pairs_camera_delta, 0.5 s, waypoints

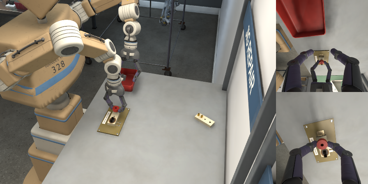R -100 73 1214, -1 77 63, 87 32 -38, 23, tips 0 -20 145, 0 20 146. L -49 -67 1297, -10 93 35, 97 17 -20, 48, tips 0 33 146, 0 -32 146. Base. Camera 1699, 0 -77 -64

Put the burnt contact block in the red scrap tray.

R: position x=-3 y=-12 z=-23 grip=-15 thumb thumb_x=+0 thumb_y=+19 thumb_z=-8 index index_x=+0 index_y=-27 index_z=-12 | L: position x=-2 y=+4 z=-4 grip=+1 thumb thumb_x=+0 thumb_y=+1 thumb_z=+0 index index_x=+0 index_y=-1 index_z=+1 | base forward=+0 left=+0 turn_left=+0.0
